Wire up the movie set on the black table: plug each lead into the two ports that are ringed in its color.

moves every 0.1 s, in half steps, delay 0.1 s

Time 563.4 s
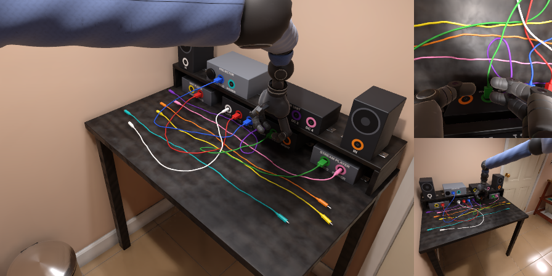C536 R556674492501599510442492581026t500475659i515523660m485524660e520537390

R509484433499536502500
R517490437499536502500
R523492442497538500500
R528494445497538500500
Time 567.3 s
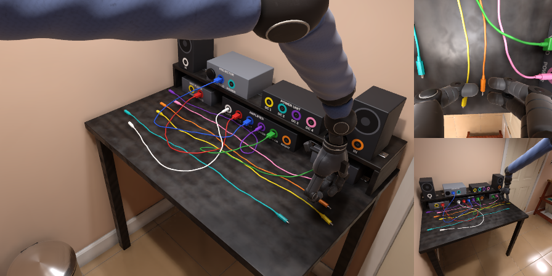C536 R586686431503600500578498562015t500481656i515518658m485519658e523527369

R497520498t500496503i500503502m500503502
R497512498
R492504494
R486498489
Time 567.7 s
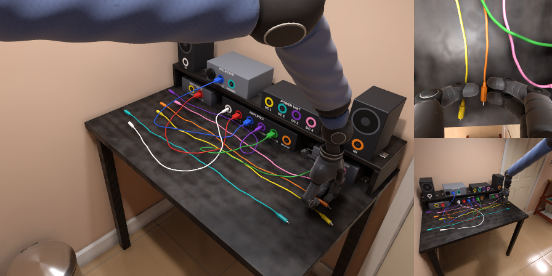C536 R586692431503600501578498562016t500480658i515518659m485519660e523529372

R484498485
R484498485
R483498486t500498501
R483498489
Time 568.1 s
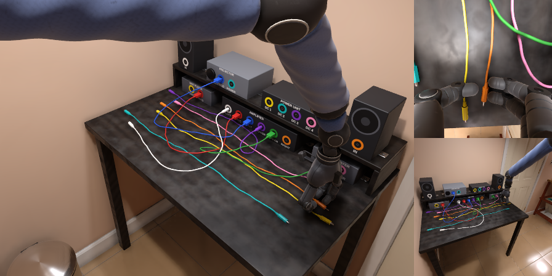C536 R583692429503600501578497562017t500480658i515519660m485520660e523528370

R491498493498500499500
R495498496497500498500
R497498498495500496500
R496498499495500496500t500498502
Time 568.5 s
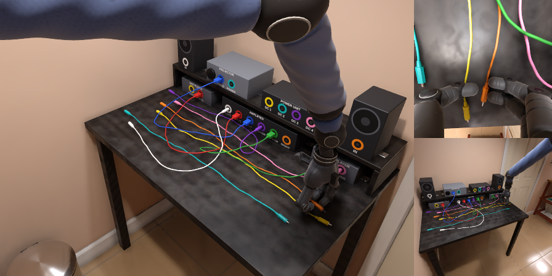C536 R581692428504600499578498563017t500480658i515519660m485520660e523527369

hold
Rt500498502i500501501
hold
Rt500497502
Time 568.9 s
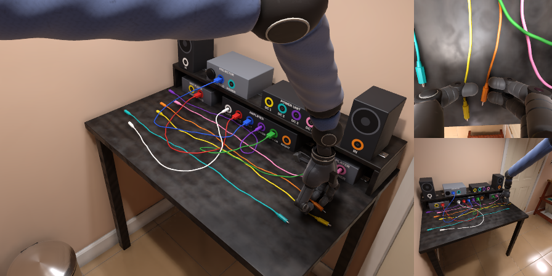C536 R581692428505600497578498563017t500479658i515519660m485520660e523527369

R498500499
hold
hold
hold
